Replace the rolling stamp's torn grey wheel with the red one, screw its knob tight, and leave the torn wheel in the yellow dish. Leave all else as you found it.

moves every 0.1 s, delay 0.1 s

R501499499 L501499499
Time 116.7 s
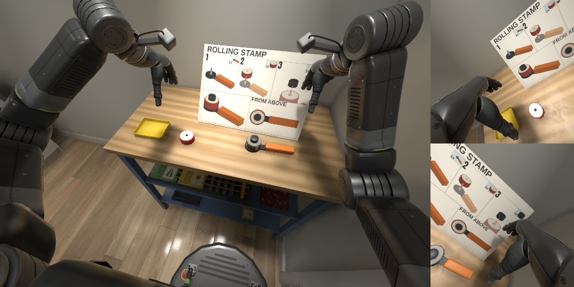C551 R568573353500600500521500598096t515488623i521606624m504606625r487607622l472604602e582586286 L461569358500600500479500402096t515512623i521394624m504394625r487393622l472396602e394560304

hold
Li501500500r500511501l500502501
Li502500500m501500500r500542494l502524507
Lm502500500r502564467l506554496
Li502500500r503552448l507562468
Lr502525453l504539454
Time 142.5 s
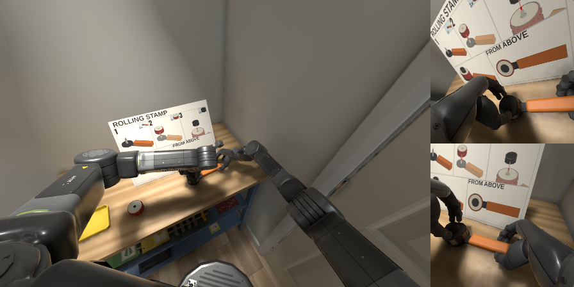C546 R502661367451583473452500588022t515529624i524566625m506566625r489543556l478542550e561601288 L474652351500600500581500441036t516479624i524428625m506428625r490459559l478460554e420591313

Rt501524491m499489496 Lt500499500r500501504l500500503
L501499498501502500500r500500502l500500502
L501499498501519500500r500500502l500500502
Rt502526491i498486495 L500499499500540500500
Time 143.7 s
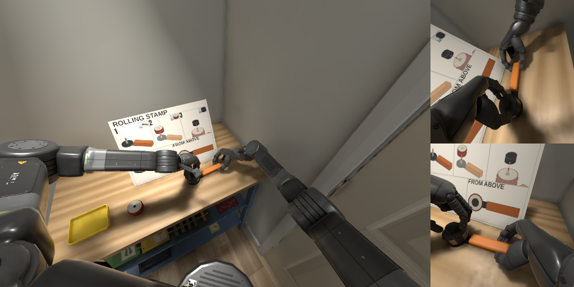C546 R503661367451583473452500588023t515528624i523566625m506566625r489543556l478542550e561601288 L474652351499600499444499417037t515479624i524427625m507427625r490460566l479461559e393570305

Rt501521493i498489497m500491497 L501497500500529499500
L501498499500527499500
L501498500500524499500
Rt502522492i499488496 L500498500501521500500
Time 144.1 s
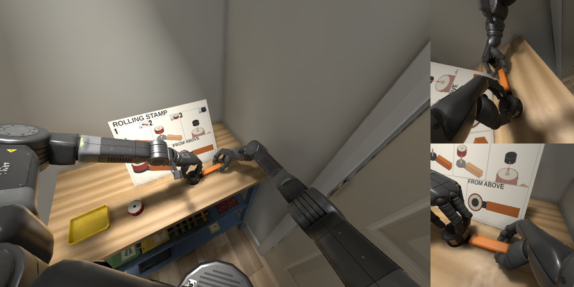C546 R502661367451583473452500588022t515529624i523566625m507566625r489543556l478542550e561601288 L474652351500600499417499444037t515479624i524427625m507427625r490460566l479461559e394563307

L500498500501519500500
L501499499500519500500e497515496
L501499498500519500500
Rt502523492m499490496 L500499498500521500500e499524495
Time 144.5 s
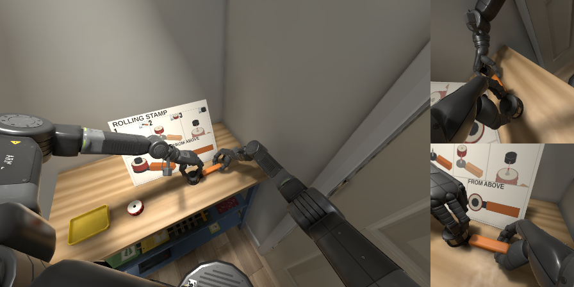C546 R502661367451583473452500588022t515529624i523566625m507566625r489543556l478542550e561601288 L474652351500600500404500473037t515479624i524427625m507427625r490460566l479461559e396564309

Rt502526491i498486496m499489496 L501498499500530500500e506530498
Rt502524492i498487496 L501499499500541500500
Rm499490496 L501499499500549500500
L502498499500553500500
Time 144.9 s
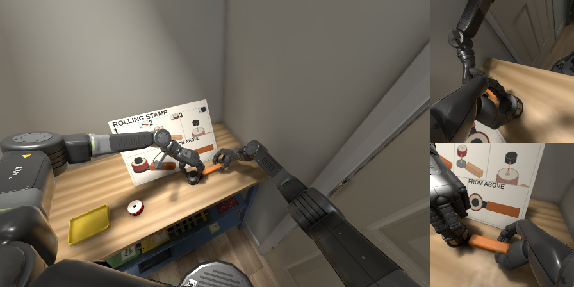C546 R502661367451583473452500588022t515529624i523566625m506566625r489543556l478542550e561601288 L474652351500600500402500521037t515479624i524427625m507427625r490460566l479461559e402574311

Rt502523492i499488496 L502499498500554500500
L501499499501555501500e549502523
Rt502524492 L500499500501555501500
Rt502523492m500490497 L500499500501554501500
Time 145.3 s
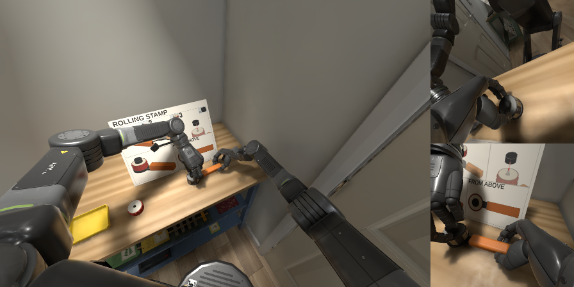C546 R502661367451583473452500588022t515528624i523566625m506566624r489543556l478542550e561601288 L474652351501600500445501583037t515479624i524427625m507427625r490460566l479461559e421576319

L500499499501555501500e545492514
L500498500501554502500
L500498501501540502500
L500499500501518502500
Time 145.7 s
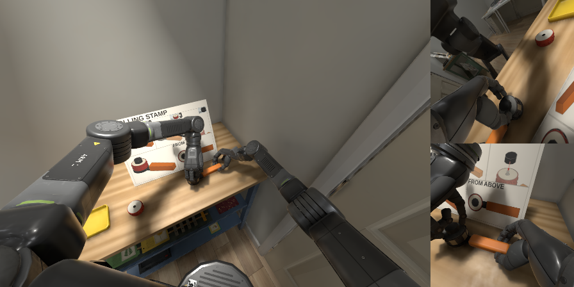C546 R502661367451583473452500588022t515528624i523566625m507566625r489543556l478542550e561601288 L474652351502600499510501599037t515479624i524427625m507427625r490460566l479461559e433574323

hold
hold
hold
Rt503525491i499487496m499489496
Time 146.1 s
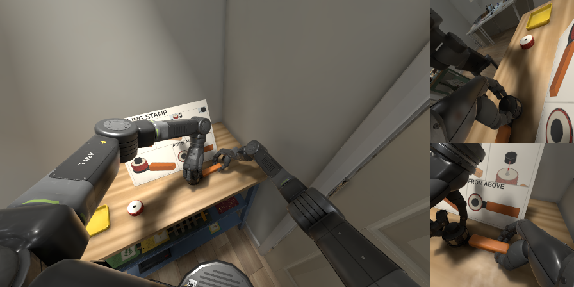C546 R502661367451583473452500588022t515528624i523566625m507566625r489543556l478542550e561601288 L474652351500600500526500597037t515479624i524427625m507427625r490460566l479461559e436574324

Rt502522493i499488497m499491497 Lt500497500i500503500m500503500
Lt500496500i500504500m500504500
Li500504500m500504500
Rt502521493i498489496 Lt500497500i500504500m500504500
Lt500497500i500504500m500504500
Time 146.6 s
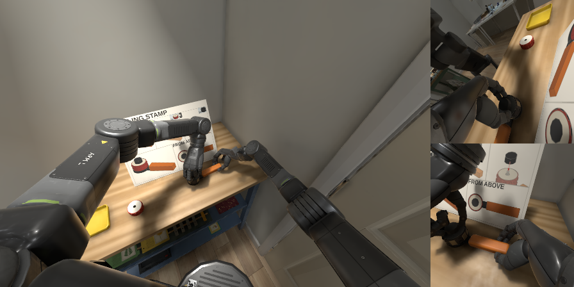C546 R502661367451583473452500588022t515528624i524566625m506566625r489543556l478542550e561601288 L473652351500600500525500597029t515475624i524431625m507431625r490460566l479461559e436574324

Rt502520494i498490497m500492497 Lt500497500i500504500
Rt502521493i499489497 Lt500497500m500499500
Rt503523493m499491497 Lt501488497i499505499m499506498
Lt503470489i498513495m499515494r500500497l500500498
Ri498488496 Lt505460481i497520492m499521490l501500497
Rt503525491i498487496m499489496 L500499499500494500500t503469487i497516494m499517493
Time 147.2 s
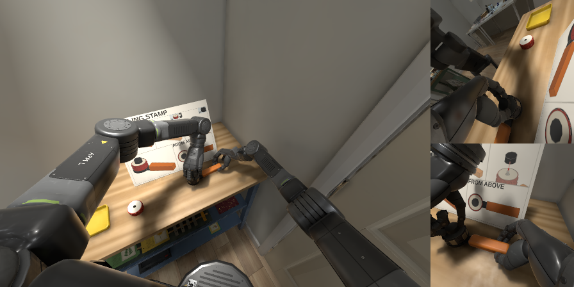C546 R502661367451583473452500588022t515528624i524566625m506566625r489543556l478542550e561601288 L473652351500600500525500597021t516471624i524436625m506434625r490460564l478461558e436574324

Rt503528489i498485495m500488495 L500498499500474500500t502471489i497514496r500500497l501499498e488501498
Rt504531488i498484495m500486495 L500498499500455500500t502474490i497513496m499514494l500500498
Ri498484494 L500498499500447500500t502476492i498512497m500513496r500500497l500500498
Rt504530488 L500498498500446499500t502479493i499510497m501511496r499500497l500500498e456500488
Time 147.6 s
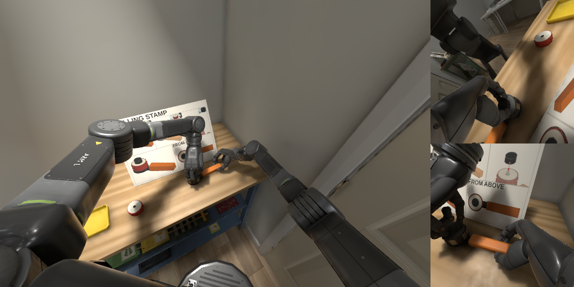C546 R502661367451583473452500588022t515529624i523566625m507566625r489543556l478542550e560601288 L473652351499600500482500598020t515471624i523436625m505435625r491460561l479460555e426576321

Rt503529489i498485495m499487495 L501497499501445499500t501483495i499508498m501509497l500499498
Rt503527489i499486495m499488495 L501497499501445500500t500487496i499506498m500508497r500499497l500499498
Rt503526490 L501498499500445499500t500490498i499504499m500506498r500499498l500499498
Rt503525491i499487496m499489496 L501498499500447499500t500493498i499503499m500505498e459493478
